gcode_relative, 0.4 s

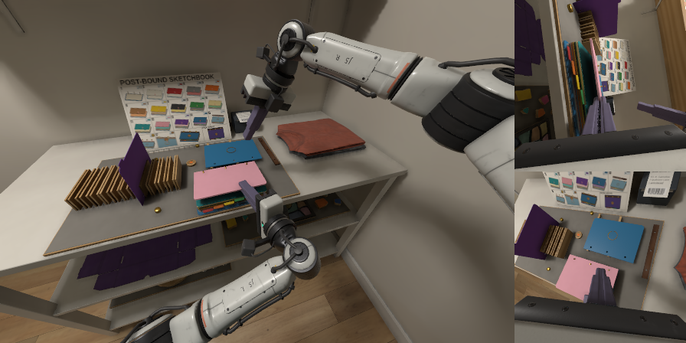R 626 -11 177, 20 40 -89, 37 -87 -31, 0. L 516 8 65, 90 42 -13, 13 3 99, 3. Base. Camera 154 -6 438, 75 -5 -66, -7 -100 0

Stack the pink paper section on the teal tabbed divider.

T1 G91 G1 X0.0 Y0.0 Z0.0 A0.0 B0.0 C0.0 S0.2
T2 G91 G1 X0.0 Y0.0 Z-1.0 A0.0 B0.0 C0.0 S16.2
